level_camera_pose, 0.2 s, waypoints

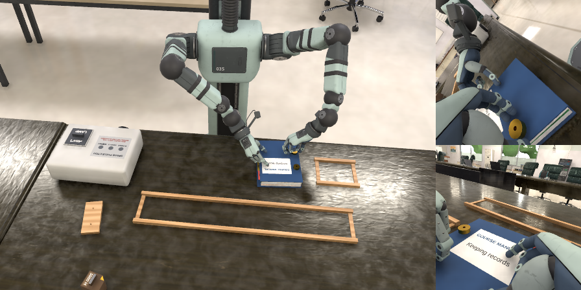R 182 1126 1060, 66 76 1, 5 -2 -100, 38, tips 17 5 105, 14 75 106, 5 37 61, -8 34 54. L 298 1122 1093, 1 100 -1, 100 -1 6, 35, tips 12 -16 104, 20 -63 105, 5 -64 105, -8 -34 55. Base. Camera 1170, 0 71 71, 100 0 0
R546782515566576501505498400038t500500500i500500500m500500500r500500500 L575780523501600499600499506035t500500500i500500500m500500500r500500500 B500500500

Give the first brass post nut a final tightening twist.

R546784515565576502505498400038t495499500i499500500m500500499 L575781523501600499600499506015t500489500i500511500m500511500
